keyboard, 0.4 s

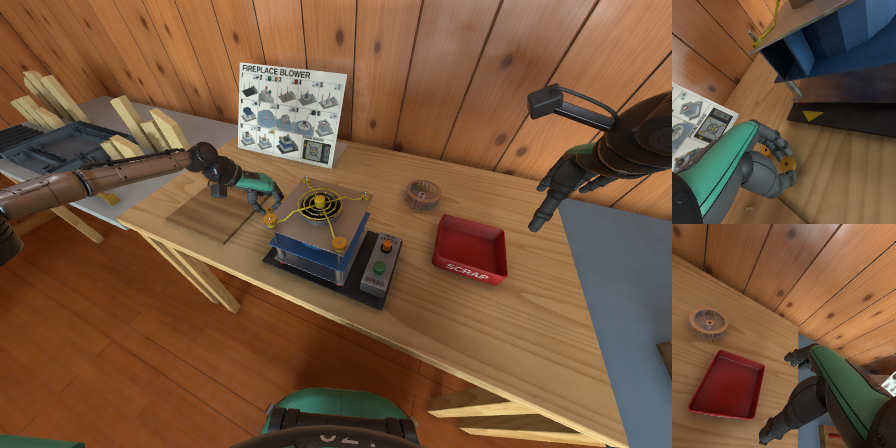R 349 267 277, 0 100 0, 63 0 78, 96, tips 15 -12 123, 21 106 124, 4 106 125, -13 107 122, -28 104 102. L -202 465 469, 0 100 1, -90 0 -43, 19, tips 15 -30 124, 23 -63 125, 6 -64 125, -10 -43 56, -22 -42 50. Base. Head 4 41. Camera 487, -1 75 66, 100 1 0

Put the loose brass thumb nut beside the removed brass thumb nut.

L> a1 f7 x15 thumb -1 4 1 index 1 -3 1 middle 0 -2 0
